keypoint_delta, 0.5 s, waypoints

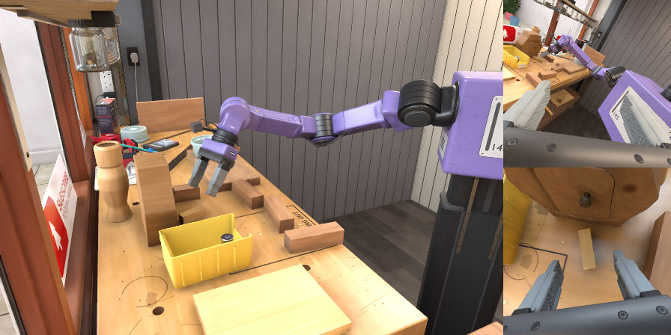R -130 367 794, -41 82 -39, -70 0 72, 68. L 629 91 456, -74 7 67, 64 -27 72, 94. Camera 1346, 0 37 93, 100 1 0

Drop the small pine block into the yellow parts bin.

R473557473501500500501499500 L500500500
